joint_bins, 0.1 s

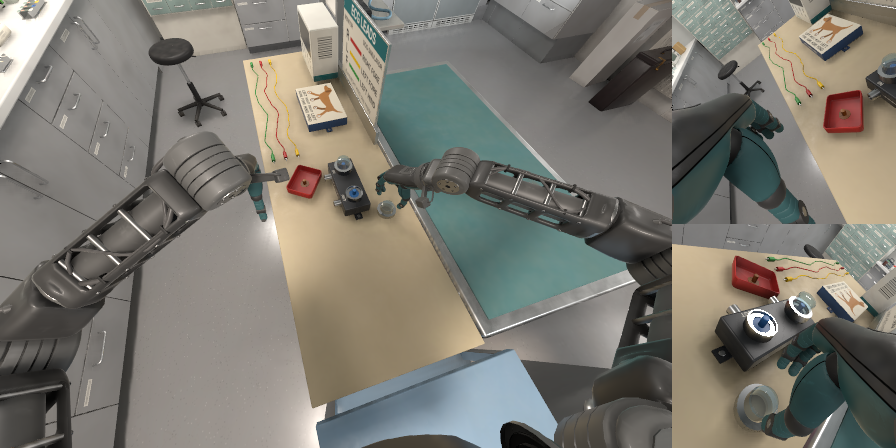R joints 68 72 -78 114 66 -49 22, 534 -280 76, 1 0 -100, 91 42 1, 56, tips 15 11 124, 24 82 126, 6 82 125, -10 40 66. L joints 75 31 -65 109 47 -97 66, 548 62 213, 0 0 -100, -100 0 0, 96, tips 15 12 123, 21 -106 124, 4 -106 125, -13 -107 122. Torso joints 340. Camera 221 -18 624, 44 -13 -89, -29 -96 0

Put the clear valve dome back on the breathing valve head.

125 128 127 128 125 131 129 147 128 128 128 128 128 128 128 128 128 128 128 128 128 128 128 128 128 128 128 255 128 128 128 128 128 128 128 128 128 128 128 128 128
